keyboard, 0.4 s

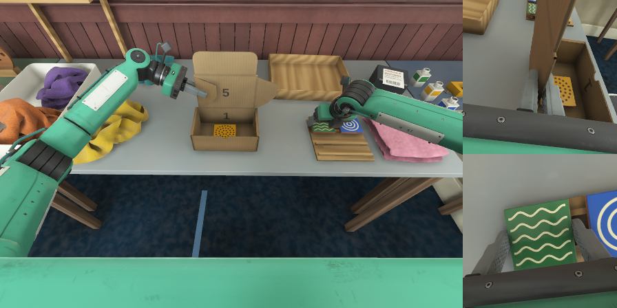R 331 552 538, -1 90 43, 100 1 -1, 79. L -91 438 566, 91 40 -11, -11 -1 -99, 6. Base. Head 0 54. Camera 1342, 0 81 59, 100 0 0

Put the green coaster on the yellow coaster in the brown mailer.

R> r14 x8 L> x6
